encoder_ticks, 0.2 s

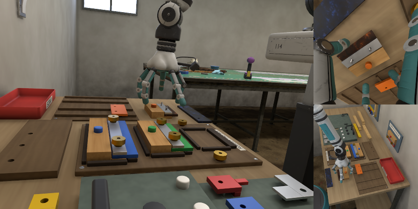R joints 22 35 120 3 22 -26, 481 -167 43, 5 0 -100, 100 2 5, 112, tips 0 -64 147, 113 -37 129, 38 51 147, -37 52 147, -113 -36 129. Torso joints 782. Base. Camera 672 543 195, -24 -94 -23, -97 23 8
2301,2447,3414,2077,2300,1756,112,0,-64,147,113,-37,129,38,51,147,-37,52,147,-113,-36,129,782,0,0,2048

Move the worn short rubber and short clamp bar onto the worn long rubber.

2302,2410,3421,2074,2331,1759,113,0,-64,147,113,-37,129,38,52,147,-38,52,146,-113,-36,129,782,0,0,2048
